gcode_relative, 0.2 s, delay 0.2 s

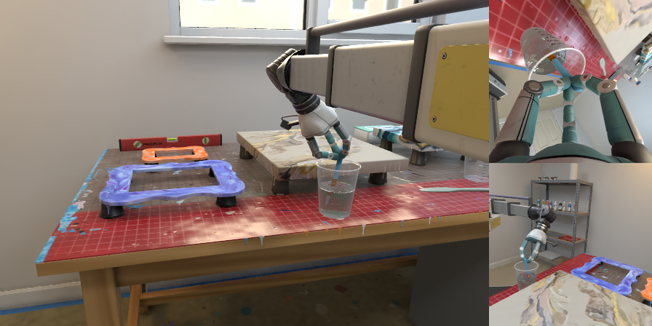R 482 -672 156, -35 -50 -79, -47 -64 61, 4, tips 0 -8 143, 11 4 144, -10 2 144. Camera 248 147 369, 50 -82 -28, -85 -52 0

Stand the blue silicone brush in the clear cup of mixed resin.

G91 G1 X-6.0 Y-5.3 Z-7.4 A2.8 B-1.9 C-0.1 S0.0
